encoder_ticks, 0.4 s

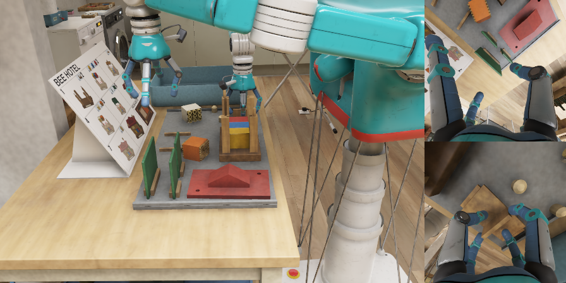R joints 88 59 -94 131 -97 70 7, 335 -188 42, 0 0 -100, -12 -99 0, 38, tips 0 -26 123, 38 0 123, 0 26 123, -38 0 123. L joints 102 37 -75 56 -79 99 -146, 583 168 244, 0 0 -100, -99 11 0, 68, tips 0 41 123, 95 0 110, 0 -41 123, -96 0 109. Torso joints 389. Base. Camera 514 966 515, -6 -89 -45, -100 9 -4
3052,2718,981,3534,944,2841,2127,38,0,-26,123,38,0,123,0,26,123,-38,0,123,3208,2471,1197,2683,1147,3178,389,68,0,41,123,95,0,110,0,-41,123,-96,0,109,389,0,0,2048

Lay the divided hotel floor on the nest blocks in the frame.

3052,2718,981,3535,943,2841,2127,22,0,-17,123,37,0,123,0,17,123,-37,0,123,3208,2471,1197,2683,1147,3178,389,69,0,41,123,96,0,108,0,-42,123,-96,0,109,389,0,0,2048
